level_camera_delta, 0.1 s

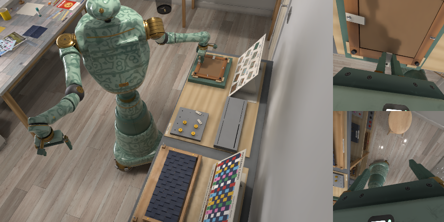R -576 1108 660, 1 100 1, -97 1 -24, 110. L 183 1407 1566, -1 100 0, -34 0 -94, 15. Base. Camera 1510, -5 79 62, 100 6 0

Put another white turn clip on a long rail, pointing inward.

R500500500 L500502500500500500493 B500500500
